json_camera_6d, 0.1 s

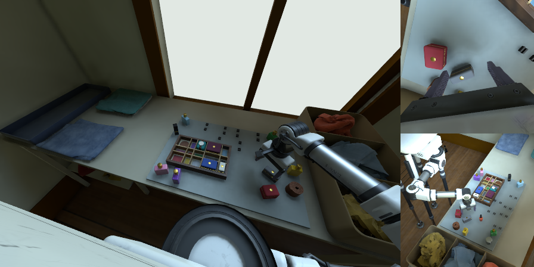R 290 148 586, -1 67 74, -47 -65 59, 90. Base. Camera 621, 0 -68 -74
{"arm": {"position": [0.290, 0.148, 0.586], "rotation": [-0.880, 0.344, -0.327, -0.475, -0.653, 0.590], "gripper": 0.090}, "base": [0.000, 0.000, 0.000]}

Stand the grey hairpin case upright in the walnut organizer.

{"arm": {"position": [0.327, 0.154, 0.587], "rotation": [-0.790, 0.451, -0.416, -0.613, -0.584, 0.532], "gripper": 0.090}, "base": [0.000, 0.000, 0.000]}
